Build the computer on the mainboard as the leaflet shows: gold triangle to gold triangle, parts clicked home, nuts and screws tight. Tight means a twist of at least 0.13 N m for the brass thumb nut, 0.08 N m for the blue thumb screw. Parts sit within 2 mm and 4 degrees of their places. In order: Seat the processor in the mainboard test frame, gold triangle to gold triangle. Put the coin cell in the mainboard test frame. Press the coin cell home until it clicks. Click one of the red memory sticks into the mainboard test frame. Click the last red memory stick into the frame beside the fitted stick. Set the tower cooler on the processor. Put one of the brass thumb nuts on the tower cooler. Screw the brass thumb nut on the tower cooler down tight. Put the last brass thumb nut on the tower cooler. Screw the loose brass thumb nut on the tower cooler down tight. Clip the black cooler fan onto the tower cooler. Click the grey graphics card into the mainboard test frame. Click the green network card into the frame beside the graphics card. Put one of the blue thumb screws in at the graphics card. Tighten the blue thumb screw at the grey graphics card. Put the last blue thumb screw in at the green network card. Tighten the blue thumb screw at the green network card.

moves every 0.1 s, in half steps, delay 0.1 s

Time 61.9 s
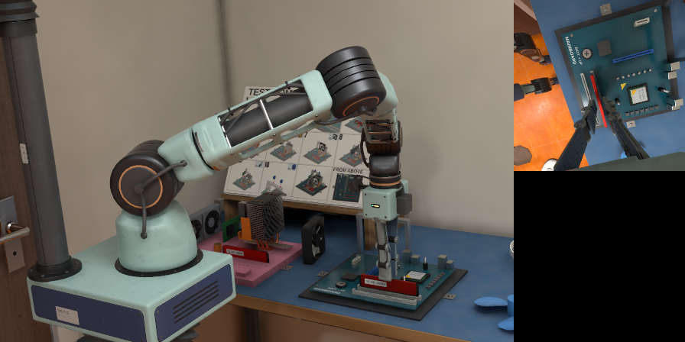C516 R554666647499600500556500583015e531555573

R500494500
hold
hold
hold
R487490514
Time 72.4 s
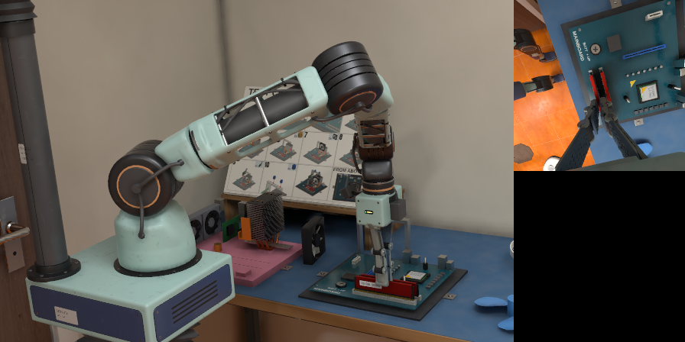C516 R551668642502600499556499583005e531553571

R497546496
R497550496
R497550496
hold
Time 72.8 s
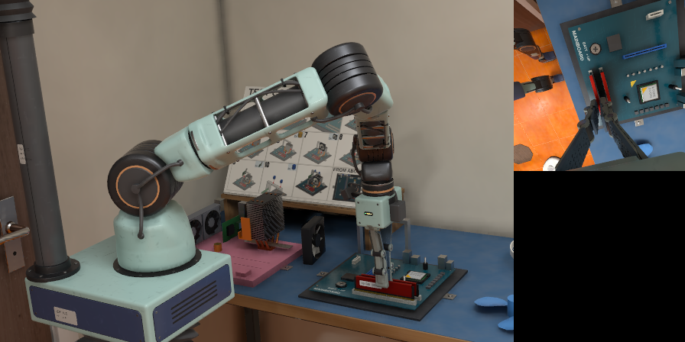C516 R551669642502600500556499583005e531554571

R499546497
R499534497
R499522497
R498512499
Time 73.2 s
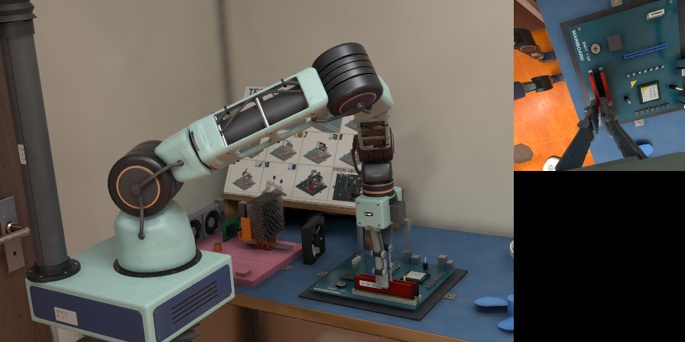C516 R551669642502600499556500583005e531554571

R498504499
R498498499501500503500
R498494499e502506492
hold
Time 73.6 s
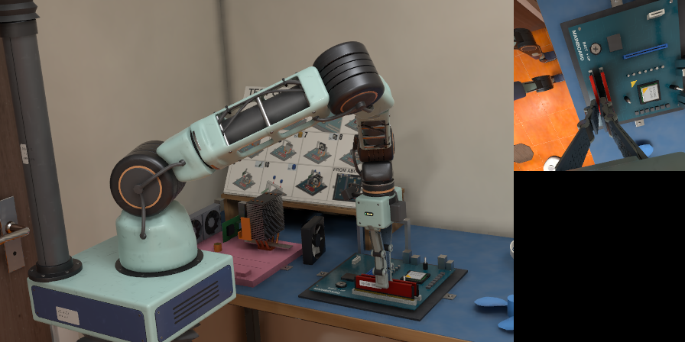C516 R551669642501600499556500583005e531554570

hold
R500498500
hold
hold
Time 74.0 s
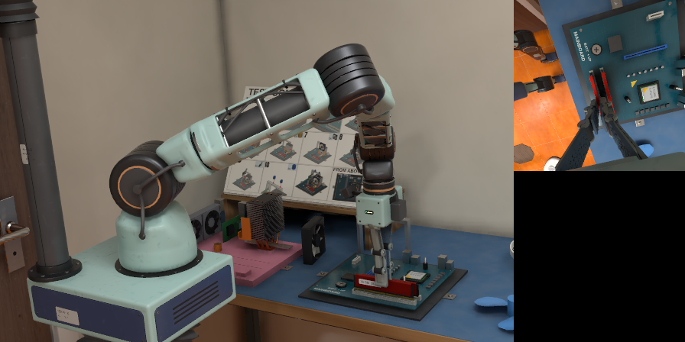C516 R551668642500600499556500583005e531554570

hold
R500510500
R500520500
R498526499
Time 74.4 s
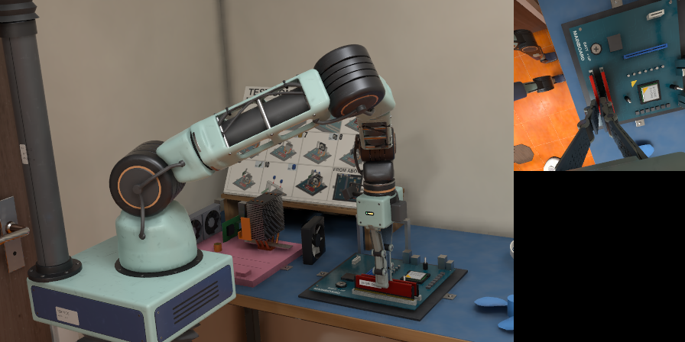C516 R551669642501600499556500583005e531555570

R498534499
R498540499
R499546497
R499552497
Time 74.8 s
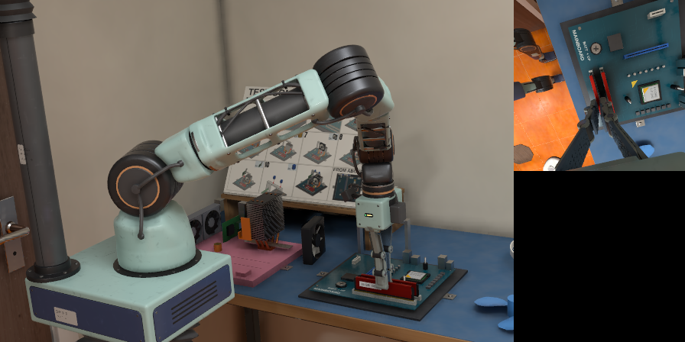C516 R551671642502600500556500583005e532555571

R499548497
hold
R499544497
R498530499
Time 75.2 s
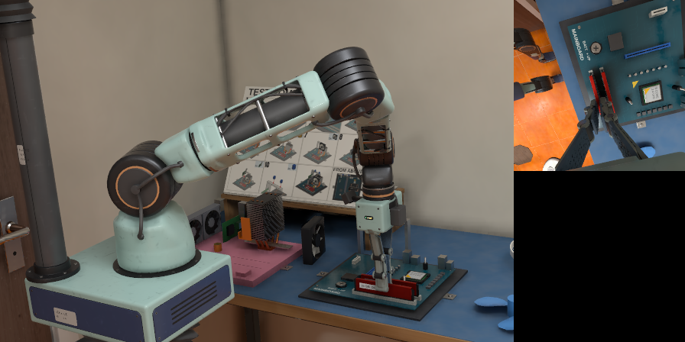C516 R551671642502600500556499583005e532556571

R500514500
R500502500
R500490500
R500484500
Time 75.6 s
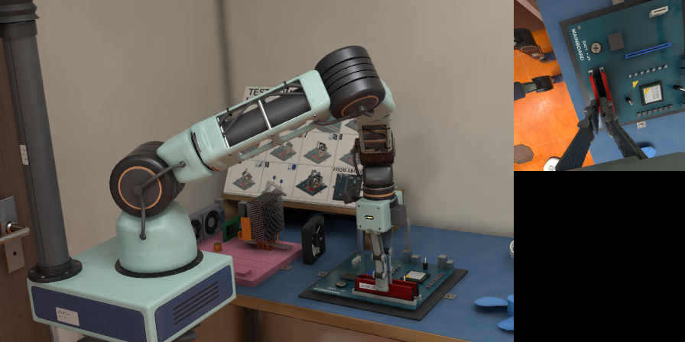C516 R551671642501600499556500583005e531555571

R500480500
hold
hold
hold
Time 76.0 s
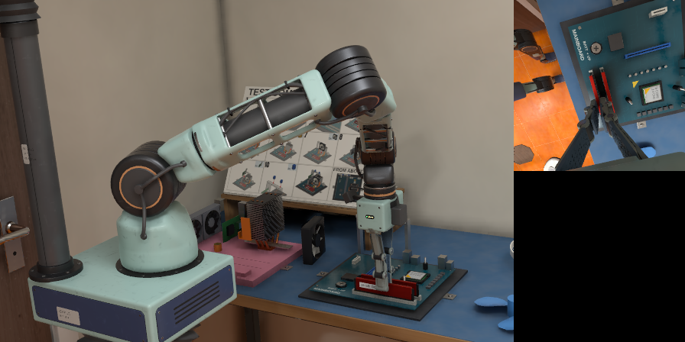C516 R551671642500600499556501583005e531555570

hold
R500492500500500500510
R498498499500500500506
hold
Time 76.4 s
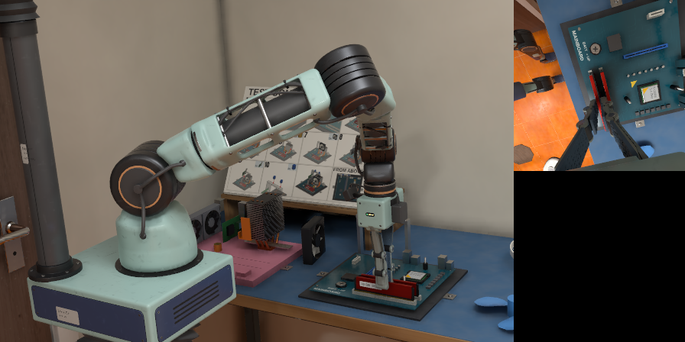C516 R551669642501600499556500583012e531554570

R497502496
R497492496
R498484499
R498484499
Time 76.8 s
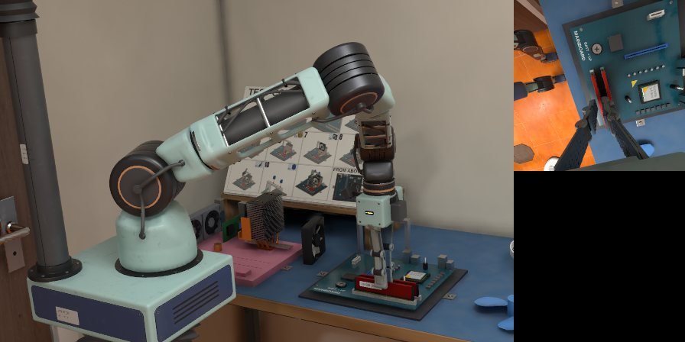C516 R551667642501600499556500583012e530553570

R498484499
R500490500
R502494501
hold
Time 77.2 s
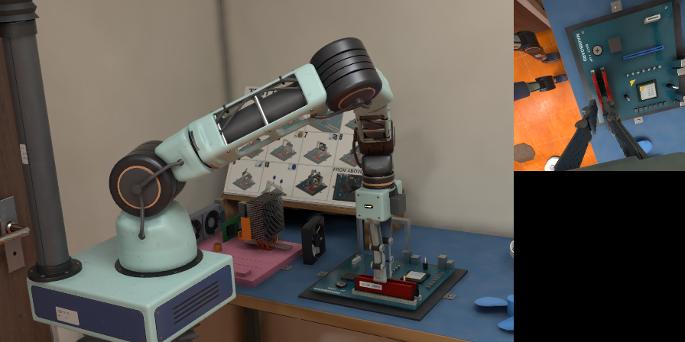C516 R551665642500600499556501583012e530552569

hold
hold
R491484509501506498500
R482466522504512497540
R473456538509524495540e485468504
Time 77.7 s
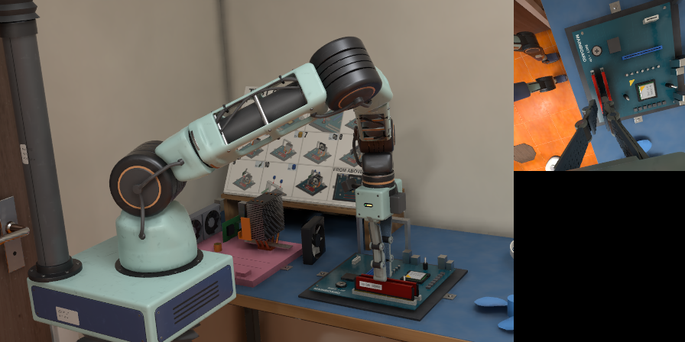C516 R550662643501600500558499581012e528548570

R465456549514536494540
R452454566517546493540
R442452581521550494528
R437456587520548496500
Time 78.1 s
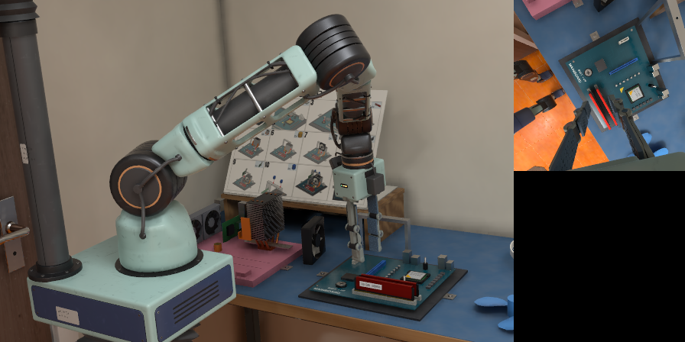C516 R541652656508599510579488560057e522538575

R436460589521546499500
R433466592521544499500
R433468592521542499500e465466563
R433472592521540502500
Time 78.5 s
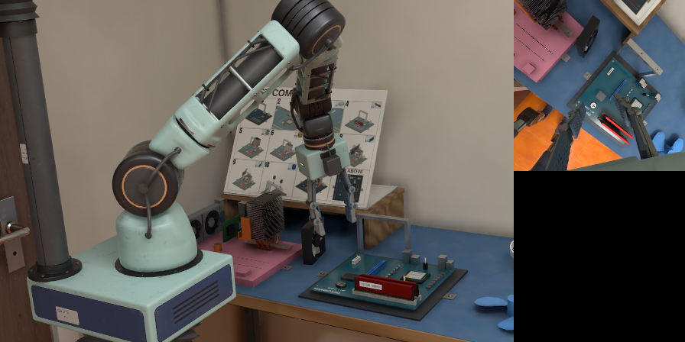C516 R526644676515597521594479528064e514528589

R435474593523540503500
R434478594523542503500
R431480595524542505500
R432484594528542507500
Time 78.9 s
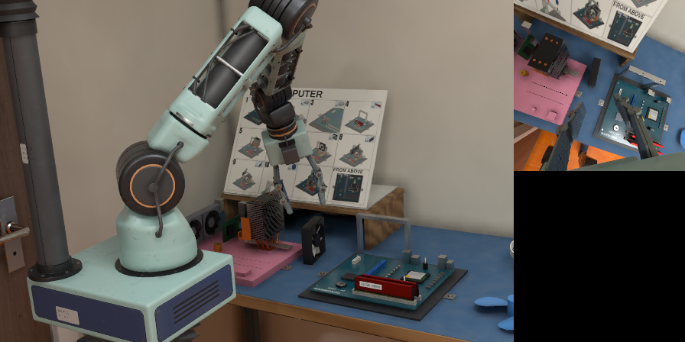C516 R511638697522593531598479494064e504524605

R434488588528544507500e458498568
R440494582529542510500e464506565
R450502569529538510500e468508556
R463506553525532508500e475512546
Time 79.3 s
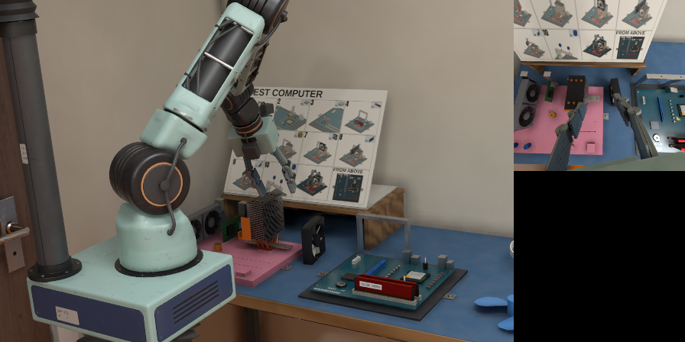C516 R498636715528587542591489460064e496524619

R468508542519526507500
R477510533513516504500
R483512525507508504500
R491508513504504502500
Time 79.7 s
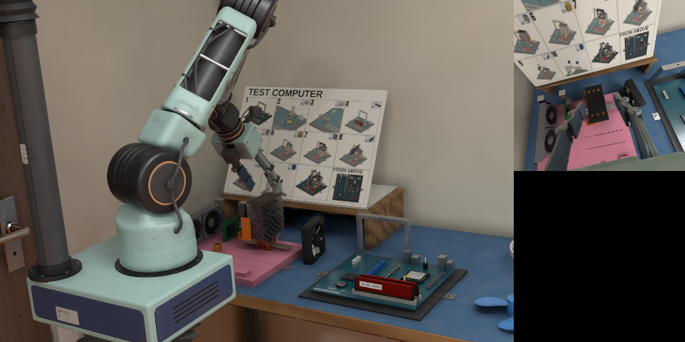C516 R491639724532582547584499445064e493528626

hold
R498500499
hold
hold
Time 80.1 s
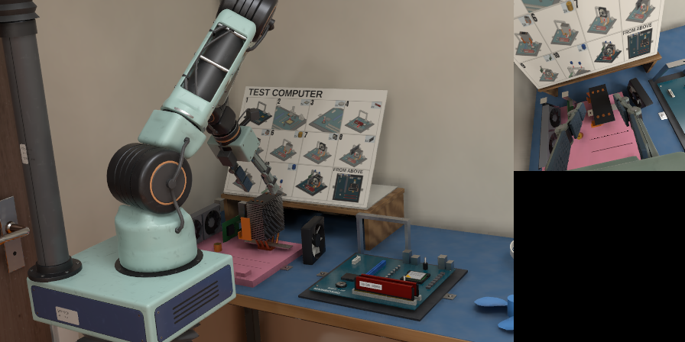C516 R490639725532582548583500444064e493528627

R511500487500506504500
R520500472499512511460
R528500460498522517460
R537502451499532524460
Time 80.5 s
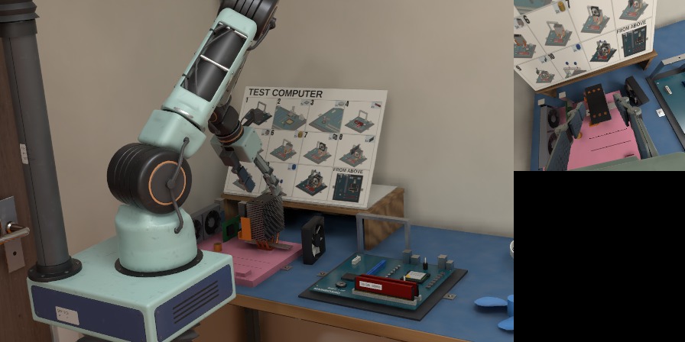C516 R493639721531584545579504439057e495526623

R550504433498540530461
R560506418496544531500e536490435
R567508408495546529500e538492432
R567510408496544527500
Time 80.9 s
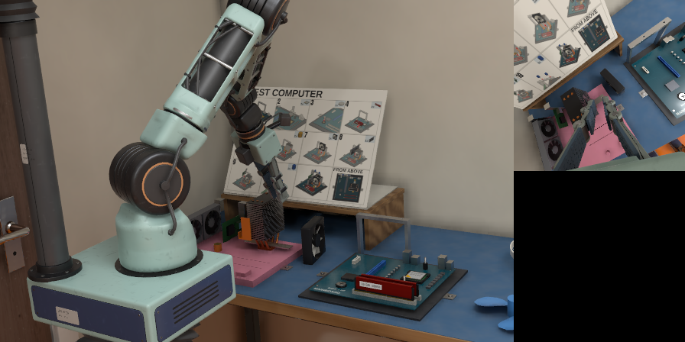C516 R505640706524590536554518418012e501524610

R568512406495542524500
R568514406493540523500
R571516406492540521500
R571516406491540518500
